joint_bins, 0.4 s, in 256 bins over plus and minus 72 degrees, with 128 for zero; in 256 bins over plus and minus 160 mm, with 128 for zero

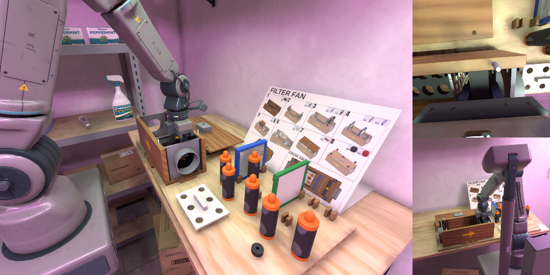R joints 9 18 25 127 -12 37 26, 435 85 96, 1 0 -100, -3 -100 0, 33. Torso joints 592. Base. Camera 210 -458 416, 46 78 -42, 85 -53 -4

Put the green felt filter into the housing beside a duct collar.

128 127 128 128 129 129 127 71 128 128 128 128
